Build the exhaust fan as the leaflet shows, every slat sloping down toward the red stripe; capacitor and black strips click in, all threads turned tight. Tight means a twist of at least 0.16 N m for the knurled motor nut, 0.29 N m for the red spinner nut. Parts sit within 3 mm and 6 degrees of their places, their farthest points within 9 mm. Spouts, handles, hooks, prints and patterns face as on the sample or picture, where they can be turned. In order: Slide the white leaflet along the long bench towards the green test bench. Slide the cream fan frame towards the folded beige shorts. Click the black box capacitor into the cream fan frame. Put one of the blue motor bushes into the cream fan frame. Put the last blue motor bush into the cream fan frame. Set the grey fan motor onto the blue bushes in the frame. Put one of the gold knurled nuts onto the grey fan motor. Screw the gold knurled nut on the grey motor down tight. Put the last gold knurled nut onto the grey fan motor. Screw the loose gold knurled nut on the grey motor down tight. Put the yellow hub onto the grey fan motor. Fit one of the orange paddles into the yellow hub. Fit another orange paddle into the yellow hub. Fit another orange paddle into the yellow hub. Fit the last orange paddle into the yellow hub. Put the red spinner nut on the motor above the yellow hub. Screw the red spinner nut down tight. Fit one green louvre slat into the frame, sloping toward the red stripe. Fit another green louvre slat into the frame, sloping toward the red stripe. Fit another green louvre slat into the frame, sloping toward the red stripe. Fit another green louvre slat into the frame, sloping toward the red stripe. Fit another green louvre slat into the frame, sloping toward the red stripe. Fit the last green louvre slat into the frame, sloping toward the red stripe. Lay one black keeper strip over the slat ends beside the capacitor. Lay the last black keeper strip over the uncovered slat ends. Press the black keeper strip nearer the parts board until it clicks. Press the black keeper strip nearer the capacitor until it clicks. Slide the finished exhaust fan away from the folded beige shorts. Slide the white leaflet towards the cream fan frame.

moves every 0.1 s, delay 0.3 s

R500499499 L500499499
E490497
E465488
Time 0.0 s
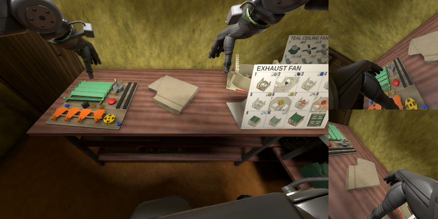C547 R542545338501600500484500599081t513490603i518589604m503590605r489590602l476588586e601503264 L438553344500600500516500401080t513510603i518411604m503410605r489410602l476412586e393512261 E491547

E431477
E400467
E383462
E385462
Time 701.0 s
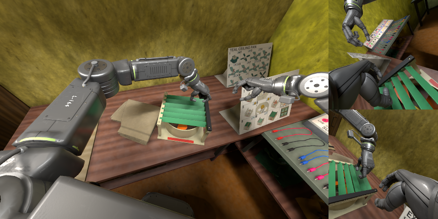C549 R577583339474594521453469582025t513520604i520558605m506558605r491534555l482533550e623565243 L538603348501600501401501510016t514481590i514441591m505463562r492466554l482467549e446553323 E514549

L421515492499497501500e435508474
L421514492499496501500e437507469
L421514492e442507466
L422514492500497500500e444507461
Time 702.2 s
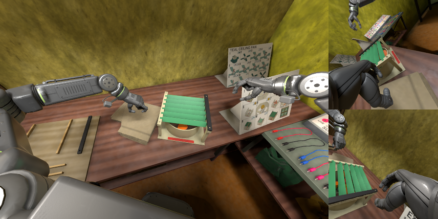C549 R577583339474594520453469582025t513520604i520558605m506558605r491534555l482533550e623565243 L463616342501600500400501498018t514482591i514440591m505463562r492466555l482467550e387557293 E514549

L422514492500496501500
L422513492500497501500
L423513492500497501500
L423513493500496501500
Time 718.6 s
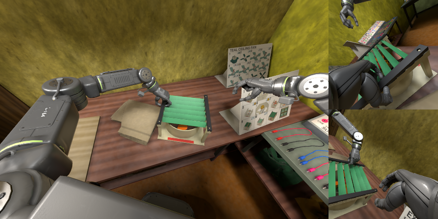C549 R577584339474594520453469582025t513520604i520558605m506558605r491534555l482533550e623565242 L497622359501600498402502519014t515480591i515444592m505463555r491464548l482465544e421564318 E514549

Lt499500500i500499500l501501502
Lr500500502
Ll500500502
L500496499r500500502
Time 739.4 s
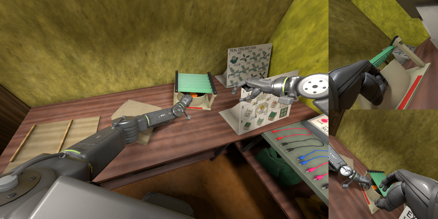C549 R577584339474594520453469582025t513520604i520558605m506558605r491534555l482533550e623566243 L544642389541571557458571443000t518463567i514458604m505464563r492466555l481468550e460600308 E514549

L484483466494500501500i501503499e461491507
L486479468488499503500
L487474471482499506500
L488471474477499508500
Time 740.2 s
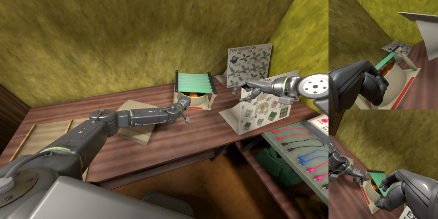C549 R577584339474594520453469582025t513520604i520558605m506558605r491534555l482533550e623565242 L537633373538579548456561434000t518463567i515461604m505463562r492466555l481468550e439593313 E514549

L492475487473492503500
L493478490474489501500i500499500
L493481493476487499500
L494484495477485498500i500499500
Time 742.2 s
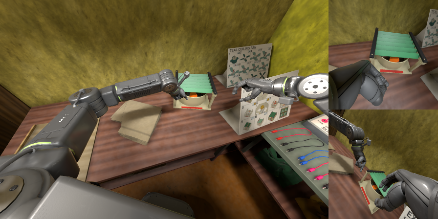C549 R577584339474594520453469582025t513520604i520558605m506558605r491534555l482533550e623565242 L528610362570569485524457413000t518463567i515463604m505463562r492466555l481468550e432576319 E514549

L499499499
hold
hold
Lt500499502i499497501m500500501
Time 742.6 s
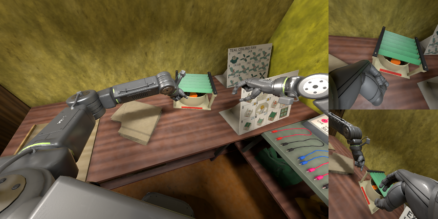C549 R577584339474594520453469582025t513520604i520558605m506558605r491534555l482533550e623565242 L528609362578562492530451418000t518463567i515463604m505463562r492466555l481468550e430577318 E514549

Lt499501513i498484504m499500510r500501504l500500501
Lt497515531i499467504m499489528r499499521l501502512
Lt496539534i501457501m498463539r498477542l499491532
Lt496542521i504464497m499452530r498454541l495464538
Lt498532505i503477496m499465513r499447522l494447522
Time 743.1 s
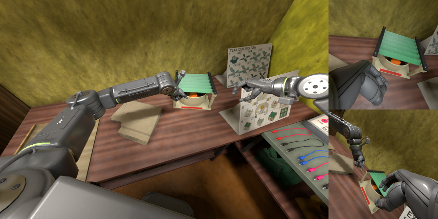C549 R577584339474594520453469582025t513520604i520558605m506558605r491534555l482533550e623565242 L528609362578562492530451418000t517463571i514458605m505464565r492467556l481468550e430577318 E514549

Lt499515498i502489497m500481501r500469504l496456503
Lm500491499r500485498l500479495
Lm500494500r500494499l501494497
Ll500496498
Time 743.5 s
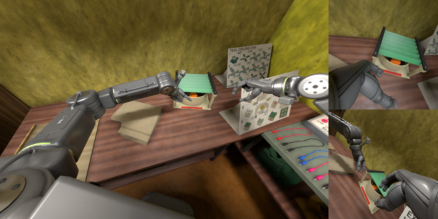C549 R577584339474594520453469582025t513520604i520558605m506558605r491534555l482533550e623565242 L528609362578562492530451418073t513504605i517417606m503420606r489426604l477436592e430577318 E514549

Lt500501500l500498499 B500498500
Ll500498499 B501490500
B502478499
B504465499
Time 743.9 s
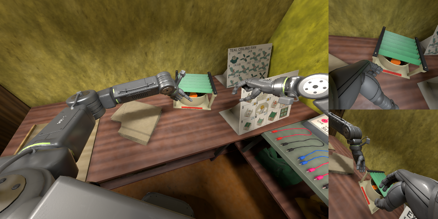C549 R577584339474594520453469582025t513520604i520558605m506558605r491534555l482533550e623565242 L528609362578562492530451418080t512510603i517411604m503410605r490410602l477414586e430577318 E514549

B505454499
B506446499
B506442499
B506440499
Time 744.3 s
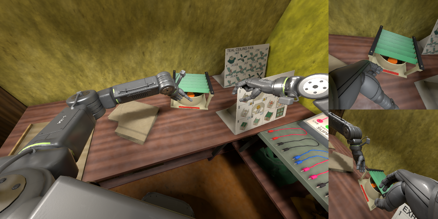C549 R578584339474595520453469583025t513520604i520558605m506558605r491534555l482533550e628565242 L529609362578562492530451418080t512511603i517411604m503410605r490410602l476412585e435577317 E514549

B506440499
B506444499
B505450499
B504458499
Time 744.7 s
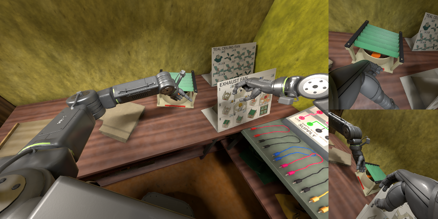C549 R577584339474594520453469582025t513520604i520558605m506558605r491534555l482533550e623565242 L528609362578562492530451418080t512511603i517411604m503410605r490410602l476412585e430577318 E514549

B503469499
B502482499
hold
hold
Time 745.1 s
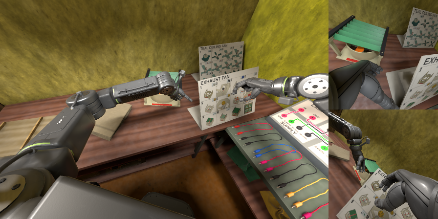C549 R577584339473594520453469582025t513520604i520558605m506558605r491534555l482533550e622565243 L527609362578562492530452418080t512511603i517411604m503410605r490410602l476412585e429577318 E514549

hold
hold
hold
hold
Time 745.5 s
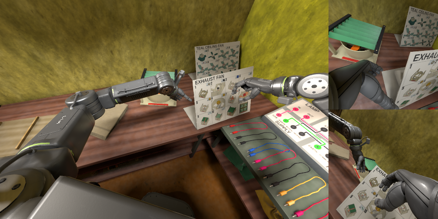C549 R576584339474594520453469582025t513520604i520558605m506558605r491534555l482533550e622565243 L527609362578562492530451418080t512511603i517411604m503410605r490410602l476412585e429577318 E514549

hold
hold
L502501500t500499500i500503501m500501500r500501500l500501501
L508502501t500494501i500510501m500507500r500506500l500505503
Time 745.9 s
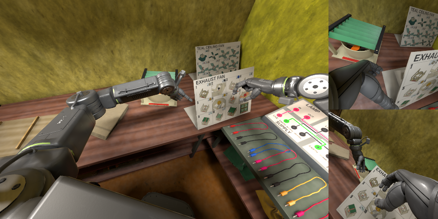C549 R577584339474594520453469583025t513520604i520558605m506558605r491534555l482533550e623565242 L528609362578562492530451418080t512511603i517411604m503410605r490410602l476412585e430577318 E514549

L513504501t500488501i500514501m500512500r500512500l500509505
L514505502t500485501i500512500m500512500r500511500l500509504
L515505502t500487500i500511500m500512500r500511500l501510503
L515505502t500488500i500511500m500512500r500511500l501509502
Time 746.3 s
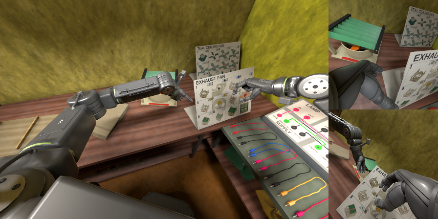C549 R577584339474594520453469582025t513520604i520558605m506558605r491534555l482533550e623565242 L529609362578562492530451418080t513509604i517416605m503412605r490413602l476413587e432577318 E514549

L515505502500499499500t500487500i500511500m500512500r500511500l500511501
L515506502t500488500i500512500m500512500r500512500l500513500
L515506501t500490500i500511500m500512500r500512500l500512500
L514507501t500491500i500506500m500511500r500511500l500510500
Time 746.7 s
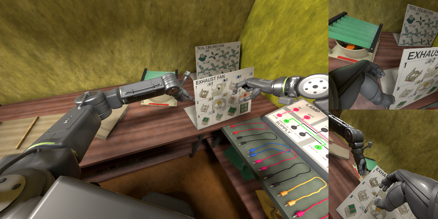C549 R577584339474594520453469582025t513520604i520558605m506558605r491534555l482533550e623565242 L533611363578562492530451418052t513493604i517430606m503427605r490426602l477425591e436578319 E514549

L513507500t500497500i500504500m500506500r500506500l500505500
L513507499t500496500m500503500r500504500l500503500
L512508499t500497499i500504499m500501499
L511508499t501488497i500507498m500504499
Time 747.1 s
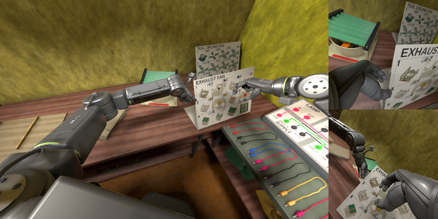C549 R577584339474594520453469582025t513520604i520558605m506558605r491534555l482533550e623565242 L539613364578562492530451418024t512480605i517444606m503442606r490441602l477440592e442580319 E514549

L510508499t500499500i501500500m500501500
L510508498m500499501
L510508498t500505502i500496501
L509507498t500500501i500502500m500503500r500503500l500503500
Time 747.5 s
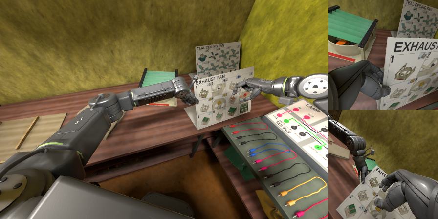C549 R577584339474594520453469582025t513520604i520558605m506558605r491534555l482533550e623565242 L544616364578562492530451418011t513472604i517450605m503448605r490447602l477444592e446581319 E514549

L506505498t500495500i500505500m500506500r500506500l500505500
Lt500493500i500505500l500505500
Lt500494500i500505500m500506500r500506500l500505500
Lt500499500i500506500m500506500r500506500l500505500
